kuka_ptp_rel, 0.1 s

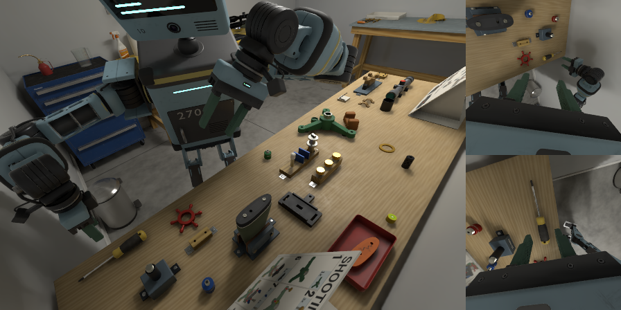R joints 99 62 -71 102 86 -99 103, 483 -361 138, 0 0 -100, -89 -45 0, 46. L joints 123 27 -69 91 -68 81 -104, 486 10 375, 5 -59 -80, 8 -80 59, 56. Torso joints 451. Base. Camera 874 -31 619, -75 13 -65, 25 96 -9

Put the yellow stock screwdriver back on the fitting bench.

END
